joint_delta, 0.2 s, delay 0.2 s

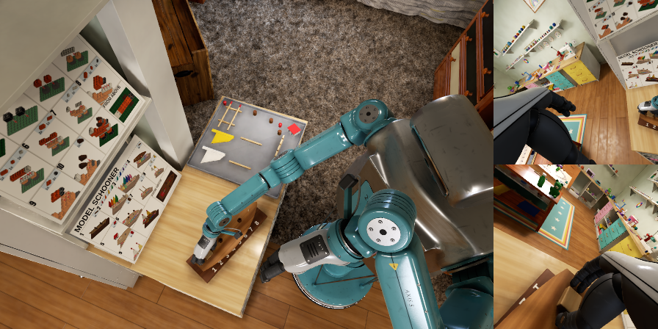R joints 52 7 -36 40 42 -46 -17, 631 -131 100, -1 0 -100, 87 49 -1, 45, tips 15 17 125, 21 77 125, 4 78 125. L joints 121 16 -61 84 77 -115 63, 448 71 670, 0 0 -100, -100 0 0, 96, tips 15 12 123, 21 -106 124, 4 -106 125. Torso joints 401. Base. Camera 568 146 1273, -15 -44 -88, -95 33 0

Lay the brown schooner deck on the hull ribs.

R497509499531492480518499t500501500i500501500m500499501
